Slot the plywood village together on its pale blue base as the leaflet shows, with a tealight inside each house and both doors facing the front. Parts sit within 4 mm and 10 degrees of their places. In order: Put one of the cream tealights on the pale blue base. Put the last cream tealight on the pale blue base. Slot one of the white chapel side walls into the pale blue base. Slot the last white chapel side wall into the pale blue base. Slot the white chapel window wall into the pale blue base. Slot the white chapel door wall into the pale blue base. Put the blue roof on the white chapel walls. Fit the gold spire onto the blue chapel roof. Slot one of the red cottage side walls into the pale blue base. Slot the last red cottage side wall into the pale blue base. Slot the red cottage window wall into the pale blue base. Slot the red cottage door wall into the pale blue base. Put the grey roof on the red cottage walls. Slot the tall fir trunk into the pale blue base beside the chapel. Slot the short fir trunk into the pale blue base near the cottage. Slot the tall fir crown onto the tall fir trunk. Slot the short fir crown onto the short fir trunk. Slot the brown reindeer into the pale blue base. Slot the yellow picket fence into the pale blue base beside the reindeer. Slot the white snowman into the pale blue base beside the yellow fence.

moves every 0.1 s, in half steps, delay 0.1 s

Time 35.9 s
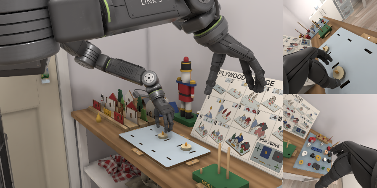C516 R545545404500600500598500521080t513490603i518589604m503590605r489590602l476588586e460508357 L518619540501600498447502585050t512492605i520429606m505430606r492466555l482466549e441552583

hold
hold
hold
L490488514500488500500t500496500i500504500m500504500
L482478525500478500500t500491500i500509500m500510500
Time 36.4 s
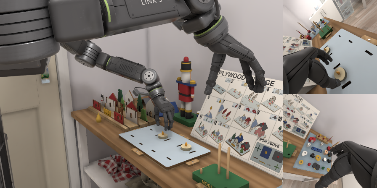C516 R545545404500600500598500521080t513490603i518589604m503590605r489590602l476588586e460508357 L518618540500600498447502585050t512492605i520429606m505430606r492466556l482467550e441550585

L473476536500466500500t500488500i500512500m500512500
L468482543500458500500t500489500i500512500m500511500
L465486548500454498500t500496500i500506500
L465488550500452498500t500497500i500504500
